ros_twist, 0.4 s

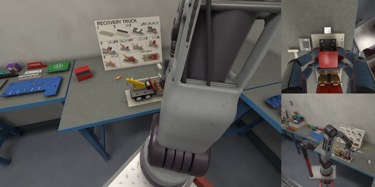R 509 -298 873, -1 0 -100, -86 51 1, 43, tips 18 -29 146, 18 30 146, -18 30 146, -18 -29 146. Base. Camera 299 134 1271, 48 -48 -73, -71 -70 0

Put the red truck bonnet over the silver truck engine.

twist: {linear: {x: 0.000, y: 0.000, z: 0.017}, angular: {x: 0.00, y: 0.00, z: 0.00}}
gripper: {position: 0.043}
thumb: {thumb_x: 0.000, thumb_y: -0.075, thumb_z: 0.027}
index: {index_x: 0.000, index_y: 0.106, index_z: 0.051}
middle: {middle_x: 0.000, middle_y: 0.104, middle_z: 0.050}
ring: {ring_x: 0.000, ring_y: -0.100, ring_z: 0.044}
cmd_vel: {linear: {x: 0.000, y: 0.000}, angular: {z: 0.000}}
